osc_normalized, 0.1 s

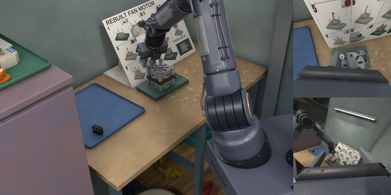R 349 -121 489, 55 83 -7, 78 -48 39, 110. L 584 296 117, 43 10 -90, 22 -98 0, 25. Base. Camera -668 588 857, 80 -18 -58, -25 -97 -5

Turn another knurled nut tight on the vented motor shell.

[0.000, 0.000, 0.000, 0.000, 0.000, 0.000, -1.00, 0.000, -0.002, -0.001, -0.020, 0.079, 0.000, 0.44, 0.000, 0.000, 0.000]
